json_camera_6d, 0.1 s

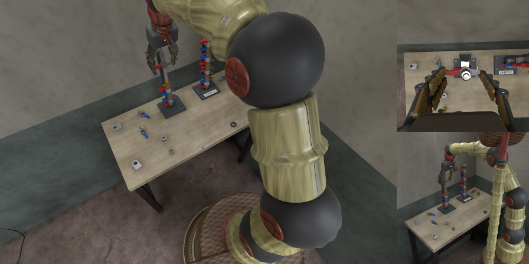R -138 -266 748, -15 31 94, 85 -45 29, 74. Base. Camera 1502, 0 -52 -85
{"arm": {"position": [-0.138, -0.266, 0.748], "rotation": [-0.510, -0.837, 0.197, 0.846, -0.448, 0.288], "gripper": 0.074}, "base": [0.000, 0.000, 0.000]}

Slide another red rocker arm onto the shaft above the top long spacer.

{"arm": {"position": [-0.137, -0.248, 0.775], "rotation": [-0.487, -0.867, 0.103, 0.851, -0.444, 0.282], "gripper": 0.065}, "base": [0.000, 0.000, 0.000]}
